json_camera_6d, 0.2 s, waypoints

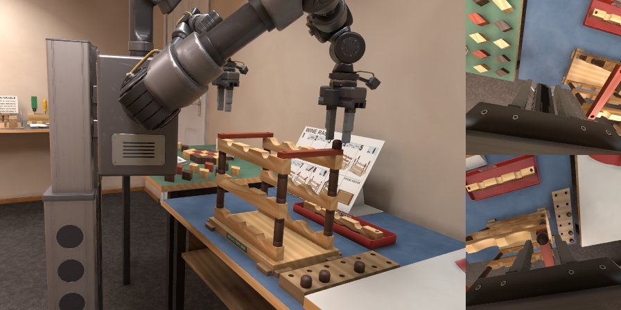R 258 -46 935, -5 98 19, 49 19 -85, 44. L -30 -164 1313, -5 98 19, 49 19 -85, 44. Base. Camera 439, 5 -98 -19
{"right": {"position": [0.258, -0.046, 0.935], "rotation": [0.868, -0.056, 0.494, 0.495, 0.190, -0.848], "gripper": 0.044}, "left": {"position": [-0.030, -0.164, 1.313], "rotation": [0.868, -0.047, 0.494, 0.493, 0.189, -0.849], "gripper": 0.044}, "base": [0.000, 0.000, 0.000]}

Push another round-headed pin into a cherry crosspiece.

{"right": {"position": [0.245, -0.054, 0.905], "rotation": [0.868, -0.055, 0.493, 0.494, 0.189, -0.848], "gripper": 0.044}, "left": {"position": [-0.030, -0.164, 1.312], "rotation": [0.868, -0.048, 0.494, 0.493, 0.189, -0.849], "gripper": 0.044}, "base": [0.000, 0.000, 0.000]}
